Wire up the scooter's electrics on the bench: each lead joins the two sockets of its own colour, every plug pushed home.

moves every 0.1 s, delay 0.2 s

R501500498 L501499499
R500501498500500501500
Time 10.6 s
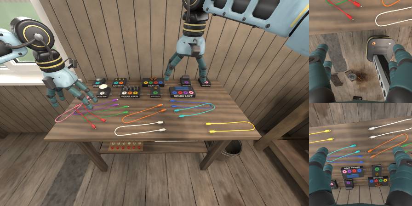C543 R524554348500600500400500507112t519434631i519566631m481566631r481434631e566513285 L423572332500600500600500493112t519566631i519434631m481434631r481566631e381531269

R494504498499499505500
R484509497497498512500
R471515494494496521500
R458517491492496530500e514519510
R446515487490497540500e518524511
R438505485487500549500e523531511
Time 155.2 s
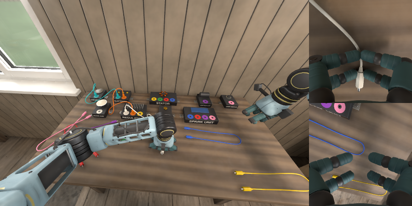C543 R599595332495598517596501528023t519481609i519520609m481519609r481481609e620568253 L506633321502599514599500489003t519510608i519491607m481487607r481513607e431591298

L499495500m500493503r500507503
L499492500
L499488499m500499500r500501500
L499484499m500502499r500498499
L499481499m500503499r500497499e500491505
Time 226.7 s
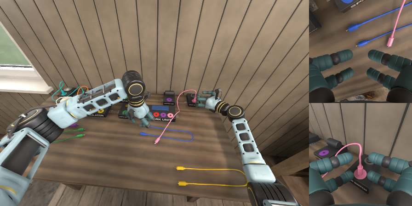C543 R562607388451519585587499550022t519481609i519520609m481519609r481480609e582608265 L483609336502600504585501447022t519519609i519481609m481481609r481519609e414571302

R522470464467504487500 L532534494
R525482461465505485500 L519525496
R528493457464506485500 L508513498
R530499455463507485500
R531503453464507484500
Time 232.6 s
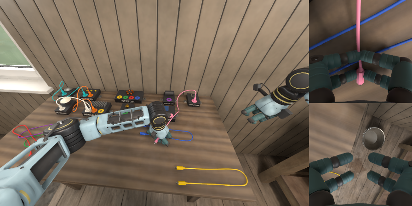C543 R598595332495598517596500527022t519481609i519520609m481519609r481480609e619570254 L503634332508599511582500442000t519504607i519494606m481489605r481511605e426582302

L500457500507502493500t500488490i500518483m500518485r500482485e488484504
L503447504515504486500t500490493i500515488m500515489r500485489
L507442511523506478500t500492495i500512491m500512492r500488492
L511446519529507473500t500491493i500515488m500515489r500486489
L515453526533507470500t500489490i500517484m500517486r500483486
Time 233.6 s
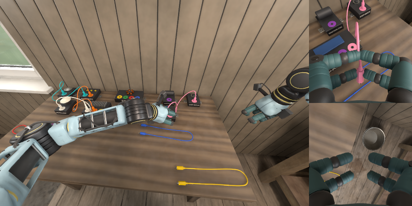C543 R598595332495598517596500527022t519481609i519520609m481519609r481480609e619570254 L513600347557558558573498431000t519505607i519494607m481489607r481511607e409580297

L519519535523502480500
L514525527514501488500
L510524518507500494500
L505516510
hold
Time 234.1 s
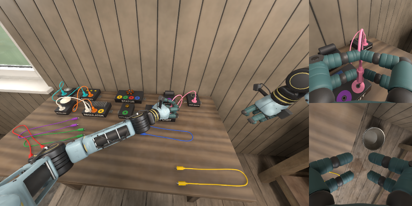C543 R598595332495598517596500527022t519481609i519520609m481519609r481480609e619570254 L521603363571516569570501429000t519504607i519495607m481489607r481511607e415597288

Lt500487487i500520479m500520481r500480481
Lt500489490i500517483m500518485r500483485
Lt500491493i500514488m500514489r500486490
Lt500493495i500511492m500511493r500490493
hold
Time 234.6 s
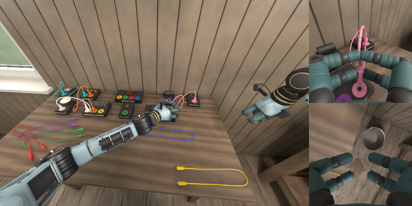C543 R598595332495598517596500527022t519481609i519520609m481519609r481480609e619570254 L522606365570514570570501429000t519504607i519494607m481488607r481511607e418601286

hold
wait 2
L498498498
L495494495
L489489490
L479485480498500502500e472487499
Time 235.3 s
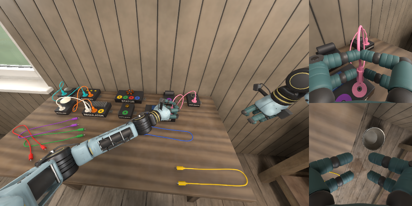C543 R598595332495598517596500527022t519481609i519520609m481519609r481480609e619570254 L522606365570514570570501429000t519505608i519494608m481488608r481511607e418601286

L471483470495500505500e461477500
L472487463486500512500t500492493i500513489m500513491r500488491
L478494459477499519500t500490491i500515486m500515488r500485488
L487502457469498526500t500489490i500517484m500517486r500483486
L495507456465498529500t500487488i500519481m500519483r500482483
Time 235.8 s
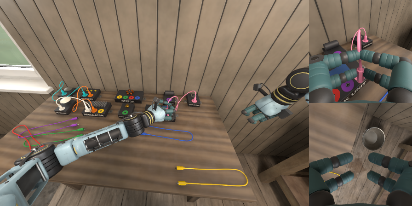C543 R598595332495598517596500527022t519481609i519520609m481519609r481480609e619570254 L514600356569522569571500429000t519505608i519494608m481488608r481511607e407594286

L500510456463498531500t500486487i500520478m500521480r500480481
L502511456463497531500t500485485i500522475m500522477r500479478e543472533
L502514456463496532500e552476530
L502519457464494532500e556482524
L501527459466494531500i500521476e557492516
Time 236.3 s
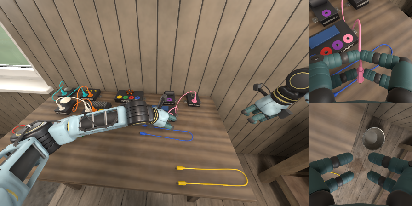C543 R598595332495598517596500527022t519481609i519520609m481519609r481480609e619570254 L511605338547575547575494434000t519504608i519494608m481489608r481511607e411578299

L500537462469493529500e553500509
L500546470477494522500
L499550478485494514500
L499543485
L499532491
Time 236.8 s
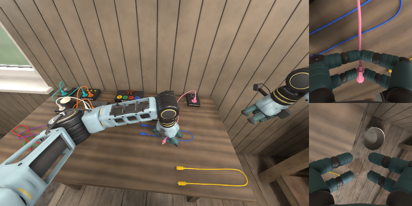C543 R598595332495598517596500527022t519481609i519520609m481519609r481480609e619570254 L511619321506600506582498443000t519504608i519495608m481489607r481511607e433575305

L499518495500500501500
Lt500486487i500520478m500521480r500479480
Lt500488489i500518482m500518484r500482484
Lt500490492i500515487m500515488r500486488
Lt500493494i500511491m500511492r500489492
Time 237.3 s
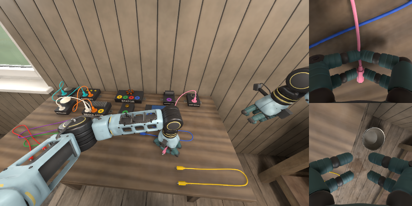C543 R598595332495598517596500527022t519481609i519520609m481519609r481480609e619570254 L511632317500600500584500446000t519504608i519495608m481489608r481511607e436581304

hold
Lt500494495i500509492m500510493r500490493
Lt500502499i500501497m500503497r500497497
Lt500511500i500491500m500496500r500505500
Lt500514501i500487501m500493501r500507501
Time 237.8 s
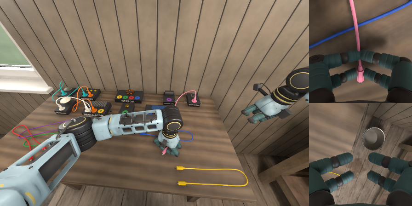C543 R598595332495598517596500527022t519481609i519520609m481519609r481480609e619570254 L511632317500600500584500446000t519505608i519494608m481488608r481512608e436581304

Lt500512501i500487501m500493501r500507501
Lt500506501i500492501
Li500497500
Lm500499500r500501500
Lt500499500
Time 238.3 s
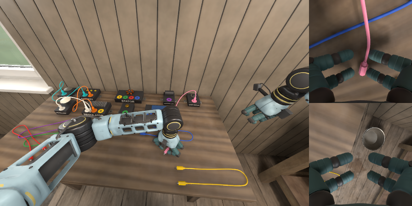C543 R598595332495598517596500527022t519481609i519520609m481519609r481480609e619570254 L511632317500600500584500446023t519520609i519481609m481481609r481519609e436581304

hold
hold
hold
L499498499
L499494499
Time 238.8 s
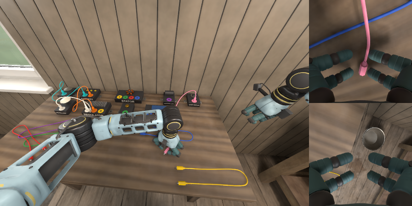C543 R598595332495598517596500527022t519481609i519520609m481519609r481480609e619570254 L511632317500600500584500446022t519519609i519481609m481480609r481520609e436581304

L499489499
L499485499
L499484499
L499485499
L499489499
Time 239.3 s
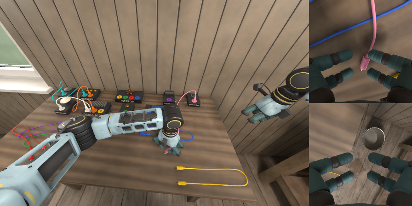C543 R598595332495598517596500527022t519481609i519520609m481519609r481480609e619570254 L511629317500600500584500446022t519519609i519481609m481480609r481520609e436580304

L499493499
hold
hold
hold
L503499501500505499500
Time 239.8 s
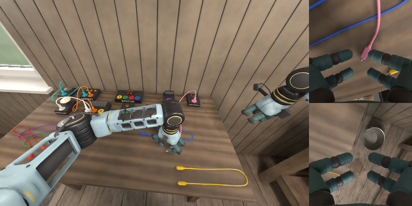C543 R598595332495598517596500527022t519481609i519520609m481519609r481480609e619570254 L511624317500600500584500446022t519519609i519481609m481480609r481520609e436578305

L507499502501512498500
L513499503501522498500
L516499503502529498500
L517499503502526498500e514492502
L514500503502518499500e513492502
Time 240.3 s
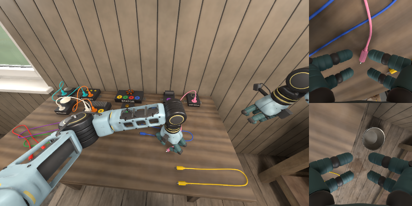C543 R598595332495598517596500527022t519481609i519520609m481519609r481480609e619570254 L514624318502600501574499432022t519519609i519481609m481480609r481520609e438578305

L509499502501509499500
hold
L500499500
hold
L499500499500500500500
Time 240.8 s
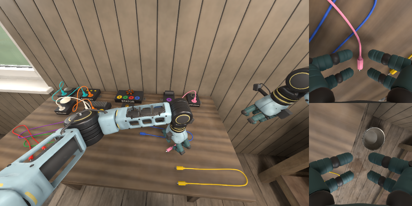C543 R598595332495598517596500527022t519481609i519520609m481519609r481480609e619570254 L519624319503600502558500418022t519519609i519481609m481480609r481520609e442575306

L499500499
L499502499
L499505499
L498511499
L498516498
L498519499
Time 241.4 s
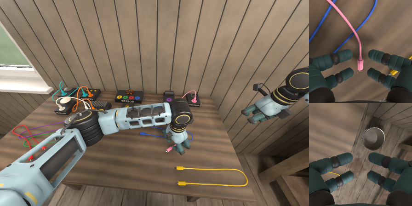C543 R598595332495598517596500527022t519481609i519520609m481519609r481480609e619570254 L519625319503600502558499418022t519519609i519481609m481480609r481520609e442576305

L499520499
L499517499
L499513499
L499508499501500500500
Lm500500501r500500501
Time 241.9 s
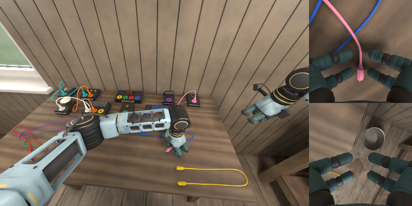C543 R598595332495598517596500527022t519481609i519520609m481519609r481480609e619570254 L519633319503600501558499418022t519519609i519481609m481480609r481520609e442579304

hold
Lm500500502r500500502
Lt500501501
Lm500500503r500500503
Lt500496500i500505500m500504502r500496502
hold
Lt500495500
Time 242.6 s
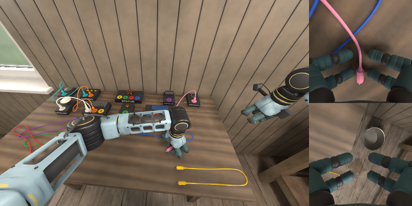C543 R598595332495598517596500527022t519481609i519520609m481519609r481480609e619570255 L519634320503600502558500418022t519518609i519481609m481481608r481519608e442579304

Lt500496501i500504501m500503502r500497502
Lt500496501i500504501m500503502r500497502
Lt500496501i500504501m500503502r500497502
Lt500495501i500504501m500498502r500502502
Lt500495500i500505500
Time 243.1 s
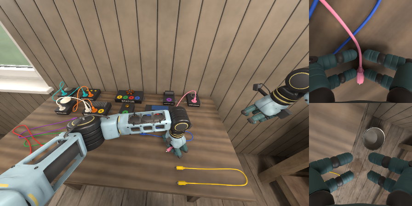C543 R598595332495598517596500527022t519481609i519520609m481519609r481480609e619570255 L519634319503600502558500418008t519511609i519488609m481486608r481513607e442580305

Lt500495500i500505500
Lt500495500i500505500
Lt500497498i500505497m500504499r500496499
Lt500491491i500515487m500514490r500486490
Lt500486485i500522477m500522480r500478480
Lt500484484i500523475m500522479r500478479
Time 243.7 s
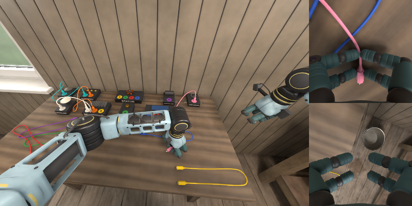C543 R598595332495598517596500527022t519481609i519520609m481519609r481480609e619570255 L519634320503600502558500418000t519507609i519491609m481487607r481513607e442580305

Lt500485486i500522477
Lm500520481r500479481
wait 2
L499495499
L499486499
L499472500502500498500
L499460501505499494500
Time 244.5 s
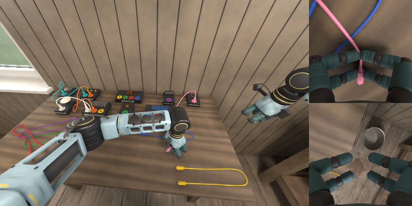C543 R598595332495598517596500527022t519481609i519520609m481519609r481480609e619570254 L519634319503600502558500418000t519506607i519492607m481489606r481511606e442580304

L500450506512497487500m500521480e479483506
L500445513519496480500
L501447523524495474500
L501454531526495470500
L501464538527495468500r500479479
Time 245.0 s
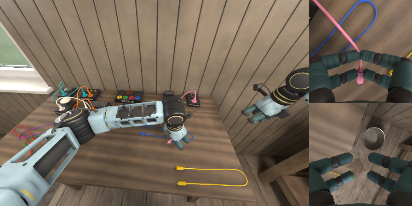C543 R598595332495598517596500527022t519481609i519520609m481519609r481480609e619570254 L520615323519597518561503421000t519506607i519492607m481489606r481511607e436574306

L501472542527495467500t500487488i500520479
L500479544528495466500
L500484545528496466500e467528477
L499491547527497467500
L499499548526499469500
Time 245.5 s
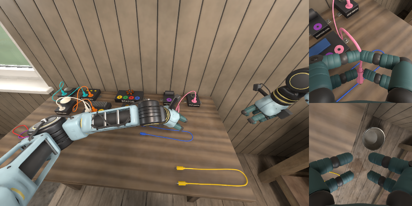C543 R598595332495598517596500527022t519481609i519520609m481519609r481480609e619570254 L522600341555563554569503427000t519504606i519494606m481489607r481511607e418578301

L499512545523500474500
L499522540519500481500
L499526530512500489500
L499524520
L500516511
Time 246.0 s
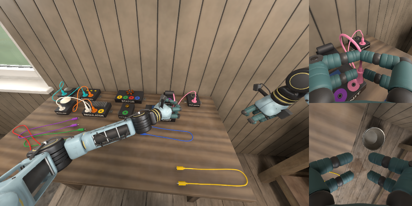C543 R598595332495598517596500527022t519481609i519520609m481519609r481480609e619570254 L522601361570518569570500429000t519504606i519494606m481489607r481511607e414594291

Le504502501
L499502501
hold
hold
hold
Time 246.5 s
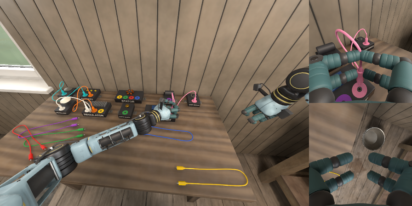C543 R598595332495598517596500527022t519481609i519520609m481519609r481480609e619570254 L522606365570514570570500429000t519504606i519494606m481489607r481511607e417599288

L499503499
L499507499e504507495
L499509500e505509493
L499509500e506510492
L498509499e505508494
L498509499
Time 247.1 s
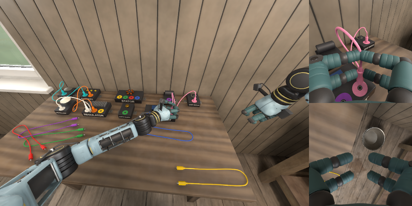C543 R598595332495598517596500527022t519481609i519520609m481519609r481480609e619570254 L522608366570514570570500429000t519504606i519494607m481489607r481511607e418600287

L499508500
L500506501
L500505500
L500504500
L499504499
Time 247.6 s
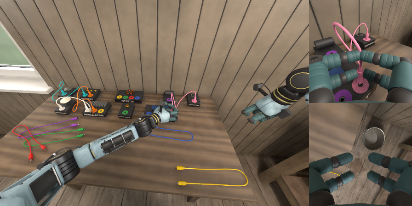C543 R598595332495598517596500527022t519481609i519520609m481519609r481480609e619570254 L522612366570514570570500429000t519504606i519494607m481489607r481511607e420603285

L498504499
L497506498
L497508497
L496509497
L496510497
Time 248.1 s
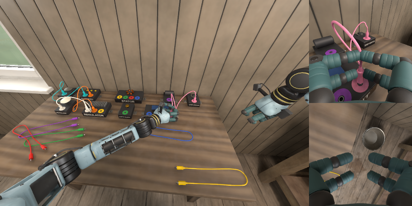C543 R598595332495598517596500527022t519481609i519520609m481519609r481480609e619570255 L522613366570514570570500429000t519504606i519494607m481489607r481511607e420604285

L496511498m500521479
L497510498
L497512498
L497513498
hold
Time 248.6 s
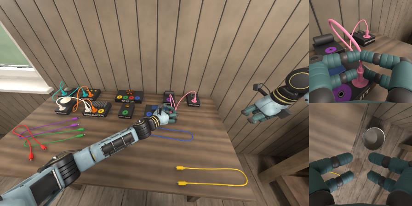C543 R598595332495598517596500527022t519481609i519520609m481519609r481480609e619570255 L522615366570514570570500429000t519504606i519494607m481489607r481511607e420605283

L498512499m500521480r500480480
Lr500480480
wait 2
L499507500t500489490i500518482m500519483r500482483
L499504499t500498496i500507492m500510492r500491492
L499501499t500510502i500492501m500497501r500504501
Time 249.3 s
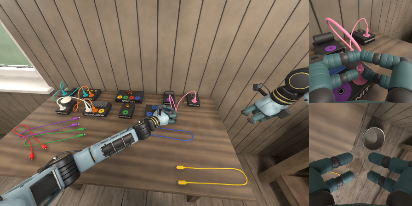C543 R598595333495598517596500527022t519481609i519520609m481519609r481480609e619571256 L521616366570514570570501429000t519504606i519495606m481490606r481509606e420605284

L499499499t500514503i500486503m500491503r500509503
L499498499t500515504i500485503m500491503r500511503
Lt500509502m500491503r500510503
L498497497t500503501i500496501m500496501r500504501
L496498495m500499500
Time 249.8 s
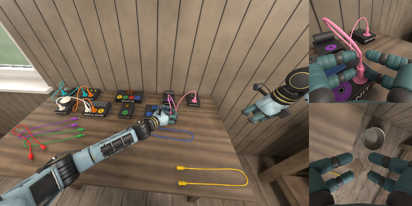C543 R598595332495598517596500527022t519481609i519520609m481519609r481480609e619570254 L521616364570515570570500429016t519517609i519484608m481484608r481516608e419605282

L492498493t500499500i500501500m500501500r500499500
L489496490
L484488485r500499500
L479478480500500500500e471488497
L469467473497500503500
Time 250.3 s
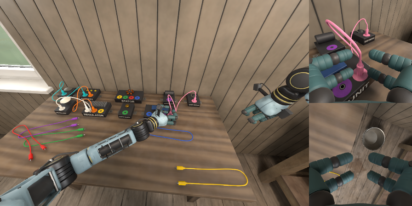C543 R598595332495598517596500527022t519481609i519520609m481519609r481480609e619570254 L519615363570514570571500429023t519520609i519480609m481480609r481520609e417605281

L458461468493500508500
L446466471488500513500
L437477479484499518500
L431489489482499521500
L430496496481500524500
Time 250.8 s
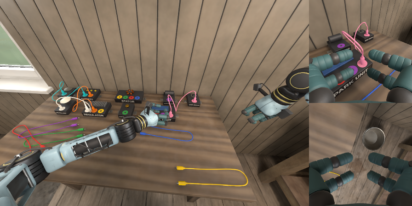C543 R598595332495598517596500527022t519481609i519520609m481519609r481480609e619570254 L505602352568524569571501429023t519519609i519480609m481481609r481519609e398592281

L437500498487505528500
L446501497494512532500
L458501495504521536500
L468502493512529538500
L474503492516535538500
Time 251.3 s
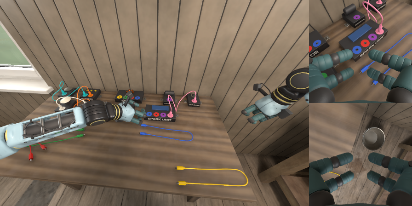C543 R598595332495598517596500527022t519481609i519520609m481519609r481480609e619570254 L477601349555560558566512426023t519519609i519480609m481481609r481519609e382568277

L477504492517539537500
L478504492517541535500
L477505492517542534500e495488494
L476505492517543533500e494489492
L476505492517544532500
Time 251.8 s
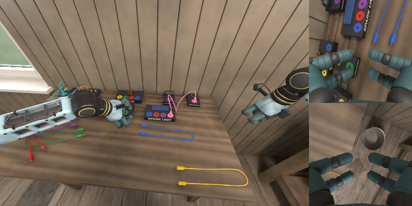C543 R598595332495598517596500527022t519481609i519520609m481519609r481480609e619570254 L465603345543576549506552415023t519519609i519480609m481481609r481519609e379562274

L475505493516546531500
L474504493515546530500
L473503495514547529500
L472503496514548528500
L472502497513548527500
